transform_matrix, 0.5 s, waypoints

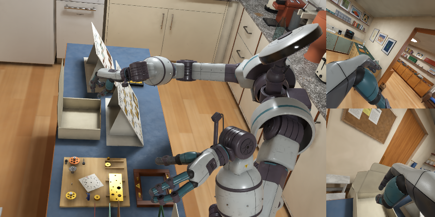R 787 -159 303, 36 -2 -93, 86 -37 34, 5, tips 21 39 153, 24 76 155, 8 54 93. L 470 636 610, 90 3 -44, -2 -99 -11, 119, tips 21 14 152, 30 -130 154, 6 -130 154. Base. Camera 520 1418 1396, -3 -81 -58, -99 -7 15
right matrix: 0.351 0.864 0.361 0.787 0.929 -0.369 -0.021 -0.159 0.115 0.343 -0.932 0.303; gripper: 0.005; thumb: 0.021 0.039 0.153; index: 0.024 0.076 0.155; middle: 0.008 0.054 0.093
left matrix: 0.440 -0.017 0.898 0.470 -0.109 -0.993 0.034 0.636 0.891 -0.113 -0.439 0.610; gripper: 0.119; thumb: 0.021 0.014 0.152; index: 0.030 -0.130 0.154; middle: 0.006 -0.130 0.154
base: 0.000 0.000 0.000

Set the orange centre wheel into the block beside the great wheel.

right matrix: 0.509 0.852 0.122 0.819 0.860 -0.509 -0.037 -0.020 0.031 0.124 -0.992 0.161; index: 0.023 0.076 0.155; middle: 0.009 0.054 0.093
left matrix: 0.439 -0.019 0.898 0.470 -0.109 -0.993 0.033 0.636 0.892 -0.112 -0.438 0.609
